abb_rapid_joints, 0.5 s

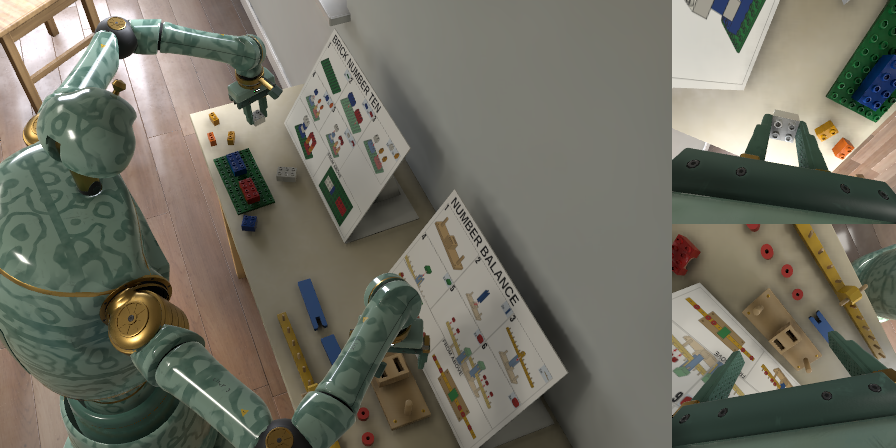R joints 123 78 -107 109 -121 111 -60, 456 -418 165, 1 0 -100, -81 58 0, 110. L joints 107 53 -109 83 119 -87 -29, 573 368 59, 2 1 -100, -99 -11 -2, 31. Torso joints 224. Base. Camera 94 -888 1374, 29 52 -80, 86 -51 -2
T_ROB_R: MoveAbsJ [123.3,78.0,-106.9,109.3,-121.2,110.7,-59.5], vmax, fine, tool0;
T_ROB_R: g_MoveTo 110.0;
T_ROB_L: MoveAbsJ [106.9,53.0,-109.4,82.9,118.8,-87.3,-29.1], vmax, fine, tool0;
T_ROB_L: g_MoveTo 30.6;
Set_torso [224.0];
Set_base [0.0,0.0,0.0];

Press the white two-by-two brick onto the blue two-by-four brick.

T_ROB_L: MoveAbsJ [114.1,58.8,-112.7,110.8,116.3,-90.0,-16.4], vmax, fine, tool0;
T_ROB_L: g_MoveTo 20.7;
